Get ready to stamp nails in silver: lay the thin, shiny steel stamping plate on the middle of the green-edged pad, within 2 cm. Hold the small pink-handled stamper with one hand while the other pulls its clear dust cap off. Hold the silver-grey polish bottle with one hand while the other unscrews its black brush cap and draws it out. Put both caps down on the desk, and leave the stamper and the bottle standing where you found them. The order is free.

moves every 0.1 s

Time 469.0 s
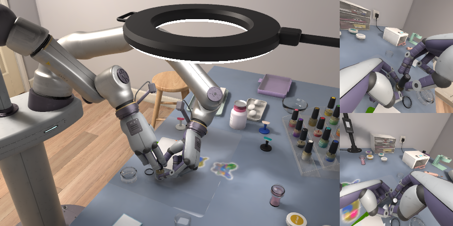C532 R495642411535593512519506402024t516531637i524571638m506571638r489529583 L498653413423561481465484592000t516467636i524431637m505469578r489472571

R499501504499536501500r500502506 L500500503500487500500
R499501504500536501500t500503500i500496499m500498500 L499500503500487499500
R499501504500530500500t500505500i499493499m500495500 L499500502500489499500
R500502504500523501500t500505500r500500501 L499500501500492500500
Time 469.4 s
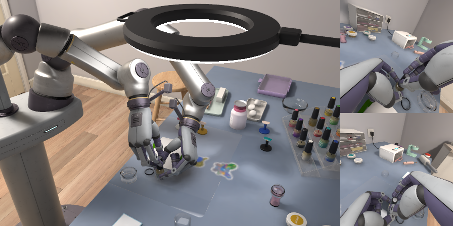C532 R495642411537593494471506404016t516534637i524566638m506568638r489531588 L498653413428562468449485584000t516467636i524431637m505469578r489472571

R500501502500513501500t500504500i500496500m500495500 L500500500500495500500
Rt500499500i500501500m500495500 Lt507473489i498528487
R500501500499501500500t500499500m500495500 L500500500
Rt501505499i500497499m500499499 Lt506478493i498522491r500500499
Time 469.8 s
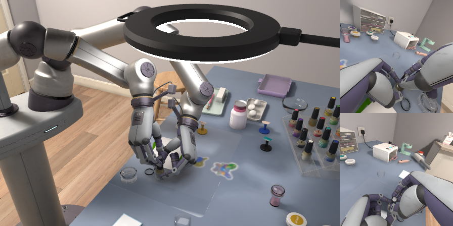C532 R495642411535593491463505407014t516535637i524567638m505563638r489531588 L498653413429562466446485583000t517467636i524431637m505469578r489472571

R500500500t502516495i499491497m500494496r500499496 Lt505486496i498514495
R500500500500498500500t502523492i499488496m500491495r500498495
R501499499500490500500i499488496r500499495 L500500499500503500500
R500499497500480500500t502519493r500499495 L500500498500506500500
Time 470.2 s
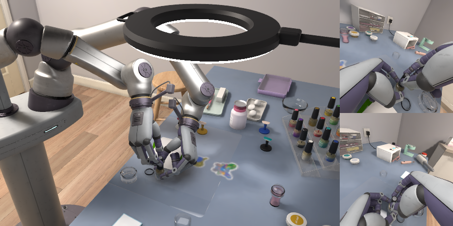C532 R495642411536593494473504404009t516539636i524566638m506562637r489529583 L498653413428562468449485585001t518468636i524431637m505469578r489472570

R500499496500469499500i499487496r500499495 L500500498500510500500
R500499497500461499500r500499495 L500500498500512500500
R500499497500457500500t502522492i499485495m500490495r500499495 L500500498500513501500
R501499498501457500500t503524491i499484494m500489495r500499495 L500500498500513501500
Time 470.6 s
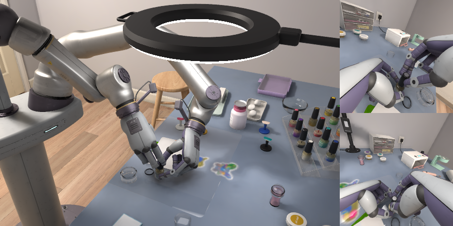C532 R495642411533593515531504405009t517539636i524566638m505562637r489528576 L498653413423561481465485592002t519468636i524431637m505469578r489472570

R501500497501457500500t503527489i499482493m500488494r500499495 L500501497500513500500
R501500498501458500500r500500496 L500500497500512500500
R501499498501463500500r500500497 L501500498500510500500t502481494i499517493
R501497498500471499500r500501498 L501500498500508500500t502478493i498520492
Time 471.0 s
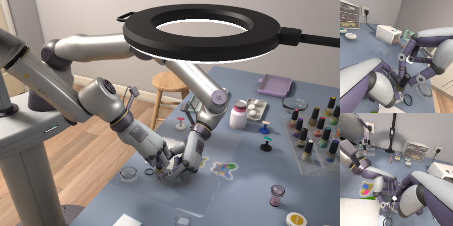C532 R495642411518593531578505438008t516539636i524566638m506562637r489527572 L498653413421562495481485597001t518468636i524432637m506469578r489472570

R501496498500483499500t503524490i499484493m500489494 L500500498500505500500t503475492i498522491
R501495499t504527489i499482493m500488494r500500499 Lt504472490i498525489
R501496500501499500500t503521492i499485494m500491495 Lt505471489i498526488
Rt502518493i499487495m500492496
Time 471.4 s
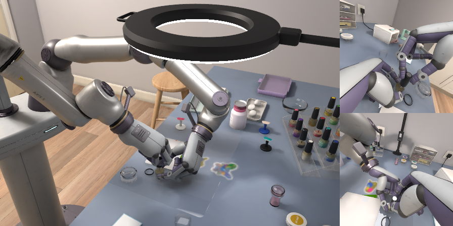C532 R495641411515593533584505446009t516539636i524566638m505562637r489528570 L498653412421562497484485598001t517467636i524432637m505469578r489472570

hold
hold
R500494500
R500487500
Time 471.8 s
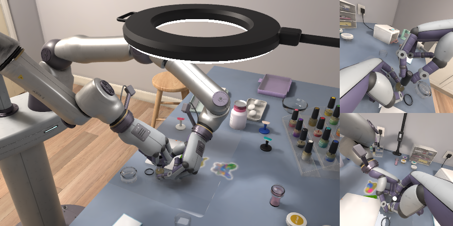C532 R495639411516593533584505446009t516539636i524566638m506562637r489528570 L498653412421562497484485598001t517467636i524432637m506469578r489472570

R500479500
R500476499500501500500
R498481499504505501500
R496490497508510502500 Lt504478493i498520492
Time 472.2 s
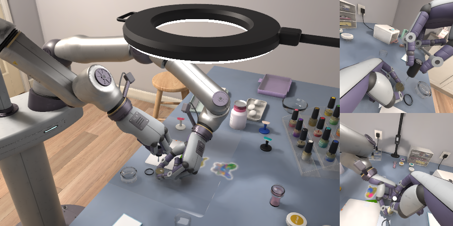C532 R494630410516591537581509442009t516539636i524566638m506562637r489528570 L498653412421562497484485598001t517467636i524432637m506469578r489472570

R495498496509513502500 Lt501492498i499507498
R494501495510515503500 Lt500501500i500499500
R494503495511516503500 Lt500501500i500499500
R494503496511515503500t503520493i499485495 Lt500502500i500499500
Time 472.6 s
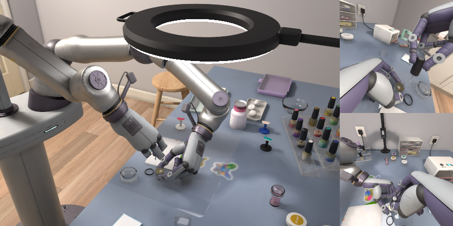C532 R492630408523586547565522428009t516539636i524566638m506562637r489528570 L498653412421562497484485598004t516470636i524430638m505469578r489472570

R493504495511515503500t503518494i499486495m500493497 Lt500502500i500498500
R494503496510515503500 L502499500t500506500i500494500m500500503r500500503
R494504495510515503500 L510492500t500511500i501488500m500498510r500499510
R494503496511515503500 L521484501t500509500i501491500m500498513r500499512
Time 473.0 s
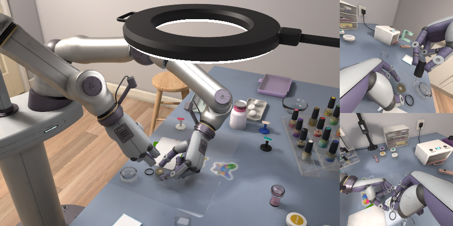C532 R490632407531578554546537420009t517538636i524566638m505562637r489528570 L501651412421562497484485598017t516478636i525421638m506468585r489472576

R493504496511515503500 L530476501499501496500m500497513r500498510
R494503496511515503500 L533473501499501492500i500498500m500497510r500498508
R493504496511515503500 L526477500499501491500r500498506
R494504496511514503500 L515486500500501493500m500498504
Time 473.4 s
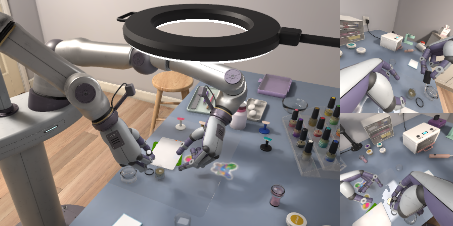C532 R487633405541570559525553419009t517538636i524566638m506562637r489528570 L514641413429570497484487598023t516481636i525417638m506464597r489470587

R494504496512514503500 L507493500
R494504496512515503500 Lr500500501
R494504497511515503500
R494503497511514503500
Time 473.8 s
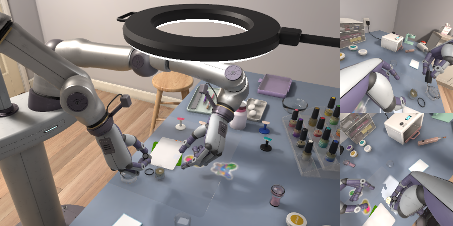C532 R485634404551561560505568426009t517538636i524566638m506562637r489528570 L515640413430571498484487598024t516481636i525417638m505464598r489469588

R494503497511514503500
R493504496512514503500
R494504497512514503500
R494504497512514503500
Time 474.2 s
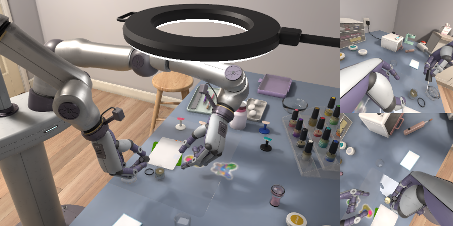C532 R483635403562553558487580441009t517538636i524566638m505562637r489528570 L515640413430571498484487598024t516481636i525417638m506464598r489469588

R494504497511514503500t502519493m500494497
R494504496512514503500
R494503498512514503500
R494503498512514503500
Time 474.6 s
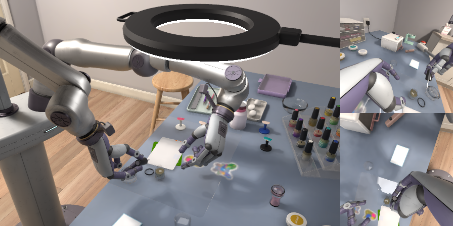C532 R480637401572546552472587460009t516539636i524566638m505562637r489528570 L515640413430571498484487598024t516481636i525417638m506464598r489469588

R494504497512514503500
R494504497513514503500
R495503498513513503500
R495503497513513503500
